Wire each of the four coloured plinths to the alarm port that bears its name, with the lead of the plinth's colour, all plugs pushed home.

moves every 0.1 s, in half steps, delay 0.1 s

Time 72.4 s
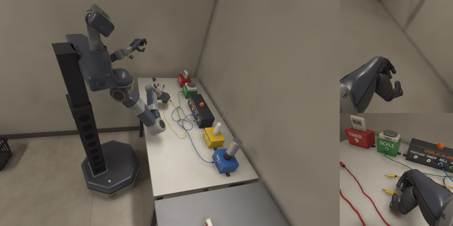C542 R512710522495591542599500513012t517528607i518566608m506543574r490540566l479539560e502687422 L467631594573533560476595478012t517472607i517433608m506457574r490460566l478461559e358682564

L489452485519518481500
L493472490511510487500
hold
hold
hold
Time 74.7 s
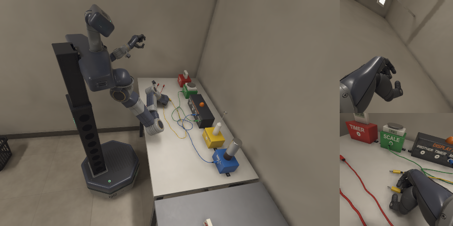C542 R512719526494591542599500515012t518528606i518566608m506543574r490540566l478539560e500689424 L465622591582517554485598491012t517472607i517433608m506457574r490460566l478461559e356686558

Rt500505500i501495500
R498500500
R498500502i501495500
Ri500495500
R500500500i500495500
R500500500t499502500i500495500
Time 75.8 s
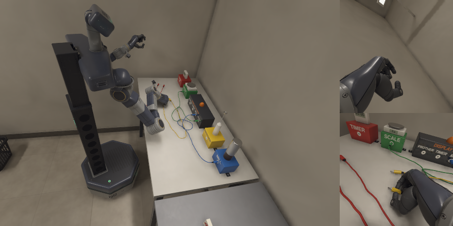C542 R512719527494591541599500515001t518534605i519557607m506543573r490540565l479539558e501688425 L466622591582517554485598491012t517472607i517433608m506457574r490460566l478461559e356686557

R500470494t500503498i500496498m500500497r500500497l501500497
R503458486500504500500m500500497r500500497
R510452473500512502500m500500497r500500497l500500498
R519456455500520502500m500500497r500500497l500500498e505494486
R528466436500528502500e498498474
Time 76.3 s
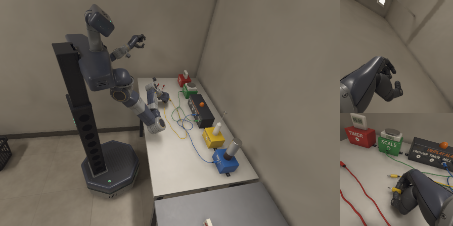C542 R513711524495591542599501511001t518535605i518557607m506544568r491540560l479539554e502687425 L465622591582517554485598491012t517472607i517433608m506457574r490460566l478461559e356686557

R538474417500534504500t501503498m500500497r500501498l500501498e487504463
R545482403500540504500t501505497i501493496m500500497e479508453
R547488397500544504500t501506497i502492496e471510450
R549494392500544504500t501508496i502491495m500501498r499501499l500501499e467510452
R551496392500544504500t501509495i502490494e467508454
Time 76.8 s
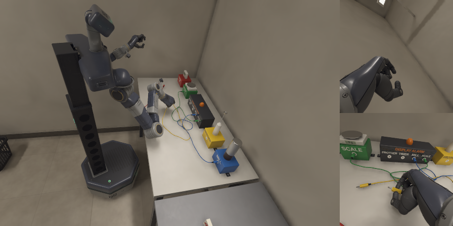C542 R525704501506590542597504477001t518535605i519557607m506544564r491540557l479540552e498688414 L465622591582517554485598491012t517472607i517433608m506457574r490460566l478461559e356686558

R553498392500546506500t501510494i502489493m500501499r499501499e467506458
R553496392500546504500r500502499l500501500e467504464
R551498392500546504500t500509497i501490496e472504468
R551498392502544504500t501510496i500489495e476502472
R551496392502544504500t501511495i500488494e480500475
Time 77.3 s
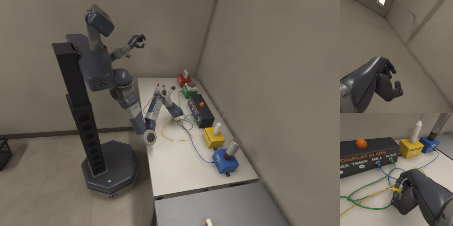C542 R540703471520591538578509438001t518535605i520557607m506545562r490542556l478542551e488690402 L465622591582517554485598491012t517472607i517433608m506457574r490460566l478461559e356686557

R551496394502546504500t501508496i501492496e487496481
R551498394502546502500t501506497i498494497l500500499e493494484
R553500396502544502500t503506497e499492486
R555502400502544502500e505490490
R554506410502540502500e512488493
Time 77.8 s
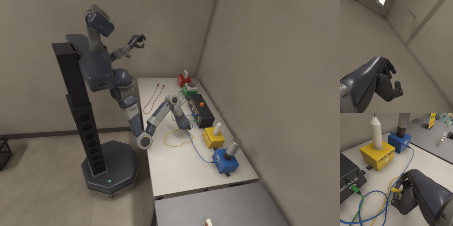C542 R556703442531590529545513412001t518534606i519556608m506545562r490543556l478542550e485689396 L465622591582517554485598491012t517472607i517433608m506457574r490460566l478461559e356686558

R553512424502536502500l500500501e518488497
R549518449502526500500t501508496i501492496e520490503
R544522469502516498500t501507496i501493496e518490505
R537524487500510498500t501508496i502492495
R528522500t500507497i501493496l501500500
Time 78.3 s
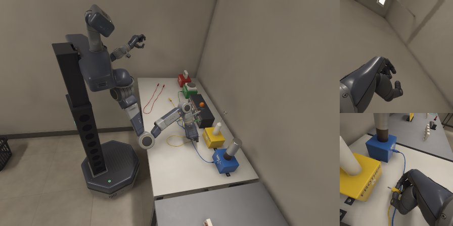C542 R571707424537590522518516403002t519534606i519556608m506545562r490543556l478542551e489686396 L466622591582517554485598491012t517472607i517433608m506457574r490460566l478461559e356686558

R514514503t500506498i501494497
hold
R498498500t501506497
hold
hold
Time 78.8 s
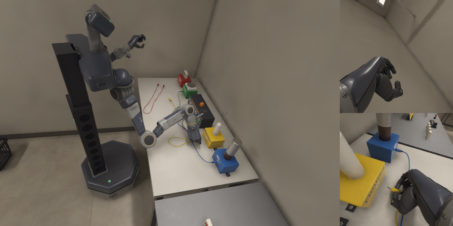C542 R575711424538590521516515402002t518534607i519556608m506545562r490543556l478542551e491686397 L466622591582517554485598491012t517472607i517433608m506457574r490460566l478461559e356686558

hold
hold
R498498502
hold
hold
hold
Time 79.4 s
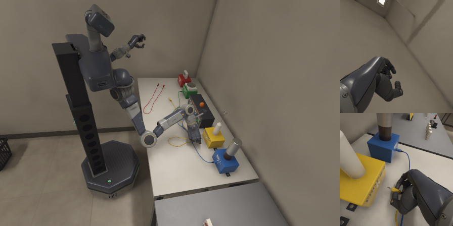C542 R575711424538590521516515403002t519534606i519556608m506545562r490543556l478542551e491686397 L466622591582517554485598491012t517472607i517433608m506457574r490460566l478461559e356686558

R512500499500490500500
R526500500500480500500
R526500500500486500500
R520500503
R514498503
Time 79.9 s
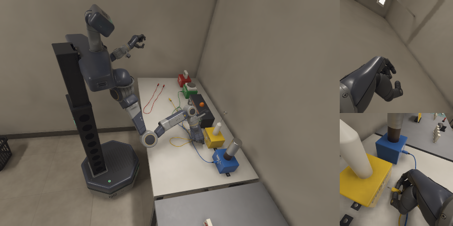C542 R579711424536590524525515404002t519534606i519556608m506545562r490543556l478542551e492684397 L466622591582517554485598491012t517472607i517433608m506457574r490460566l478461559e356686558

R508496501
R506498502
hold
R502498500
R502498500
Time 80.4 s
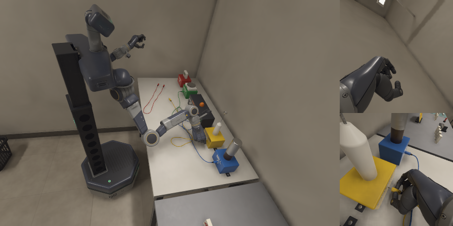C542 R582711425536590524525515404002t519534606i519556608m506545562r490543556l478542551e494683398 L466622591582517554485598491012t517472607i517433608m506457574r490460566l478461559e356686558

hold
hold
R502498500t501507497i501493496
R506498502t501511495i502490494m500500501
R508498503t501511494i502489493
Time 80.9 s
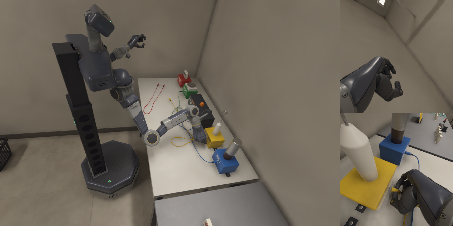C542 R583711425536590524525515404002t518534606i519556608m506545562r490543556l478542551e495683398 L465622591582517554485598491012t517472607i517433608m506457574r490460566l478461559e356686558

R510498503t502514493i502487492
R511496507t502516491i500484489
R513494511t503518489i501482487m500500499
R515496511t504520488i504481487
R515494513t505522486i505479484
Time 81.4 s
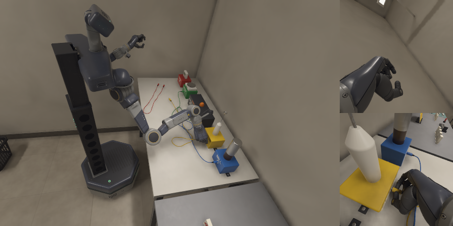C542 R585711426536590523524515404000t517535606i519556608m506545563r490543556l478542551e497682399 L465622591582517554485599491012t517472607i517433608m506457574r490460566l478461559e356686558

R513494513i505478483
R513494513t505522486
R517494513
R519496511t504522486e514486501
R521496511
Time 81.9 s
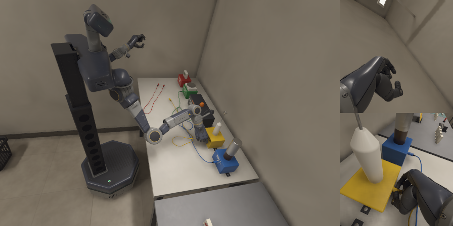C542 R586711426535591523523516404000t517536605i518557608m506545562r490543556l478542551e499681400 L465622590582517554486599491012t517472607i517433608m506457574r490460566l478461559e356686558

R523496508
hold
hold
hold
R508498503t503512494i503487493
R498500500t501500500i500499500
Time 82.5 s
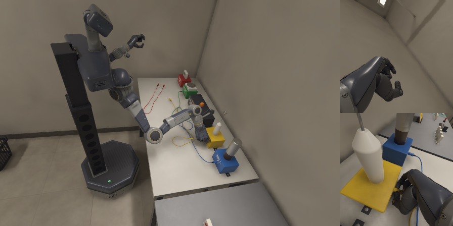C542 R587711427536591523523516404000t515536605i518557608m506545562r490543556l478542551e499680400 L465622591582517554486599491012t517472607i517433608m506457574r490460566l478461559e356686558

R496500498t500498500i500501500
R498500500t500497500i500502500
R498498500500498502500t500496500i500503500
R494492498t500492501i499508499m500499503r500499502l500499501
R486480497t501495501i499508499m500499507r500498504l500500503
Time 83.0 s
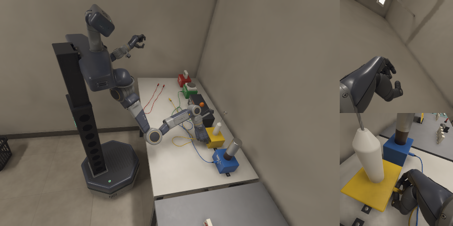C542 R587711427536590524525515404004t515533605i518560609m506545562r490543556l478542551e498681399 L466622591582517554485598491012t517472607i517433608m506457574r490460566l478461559e356686557

R478470496i499505499m500498507r500499503l500499503
R468462502500498500500t502500501i500501500m500499507r500499506l501498506
R463460513500492500500i500499500m500500505r500499505
R458466531498482498500t501500500m500501504r500499505l500500503e491500489
R455474549498472498500l500500502e489502489
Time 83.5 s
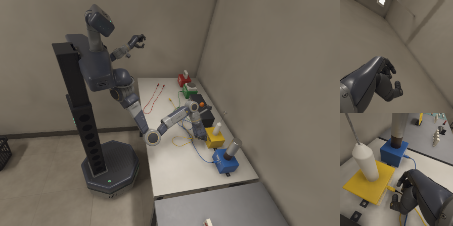C542 R580702427535590525528516405012t517528607i517567608m506543572r490541563l479539557e496681397 L466622591582517554485598491012t517472607i517433608m506457574r490460566l478461559e356686557

R453482569498462498500r500500502e490506497
R452490585498454498500e492510503
R451496598496448498500e494510506
R449500606496446496500e499508510
R451504610498446496500e503506512
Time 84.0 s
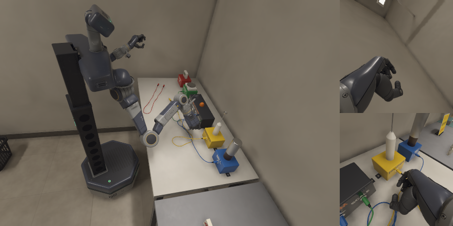C542 R567698448525591534561512422013t517528606i517567608m506544574r490540566l478539559e493683396 L465622591582517554485598491012t517472607i517433608m506457574r490460566l478461559e356686558

R451506610500444496500e509502515
R451504610500444496500e513500517
R453504609500446496500e517496521
R453506609500446496500e522494525
R453506609500444494500e526492528
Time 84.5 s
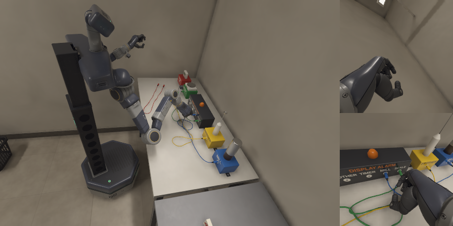C542 R552700479509591541593508463013t517528606i517567608m506544574r490540566l478539559e496683401 L465622591582517554485598491012t517472607i517433608m506457574r490460566l478461559e356686558

R453506609502444494500e530490532
R453506609502446496500e533488536
R453510609502446496500e533486542
R453514607502446496500e531486546
R458518595504454496500e525490544
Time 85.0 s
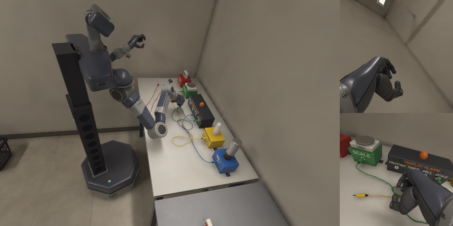C542 R539703510491591541599503516013t517528606i517567608m506544574r490540566l478539559e505680411 L466622591582517554485598491012t517472607i517433608m506457574r490460566l478461559e356686558

R465522581504464496500e519492541
R476526558502478498500
R484524535502490500500
R493516515
hold
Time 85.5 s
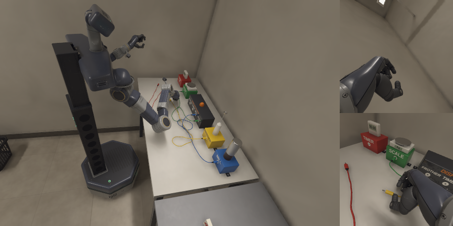C542 R530709530481591538590501544013t517528606i517567608m506544574r490540566l478539559e509679421 L465622591582517554485598491012t517472607i517433608m506457574r490460566l478461559e356686557

R500500498
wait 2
R500498498
hold
R502498496
hold
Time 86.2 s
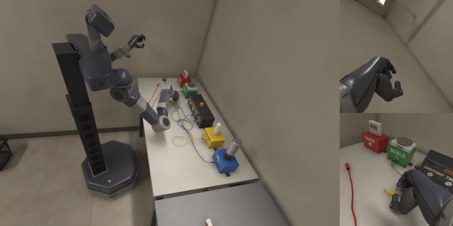C542 R529710530481590538590501544013t517528606i517567608m506544574r490540566l478539559e509679422 L465622591582517554485598491012t517472607i517433608m506457574r490460566l478461559e356686557

hold
R498498498
hold
R496506502
R495520508
R493530513500498498500
R495532510
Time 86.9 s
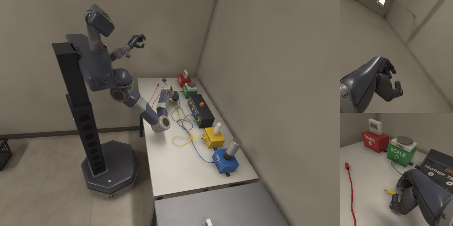C542 R529712531481590538590501544013t517528606i517567608m506544574r490540566l478539559e508680422 L465622591582517554485598491012t517472607i517433608m506457574r490460566l478461559e356686557

R496530506
R498524502e498504502
R498514500
R500504498
hold
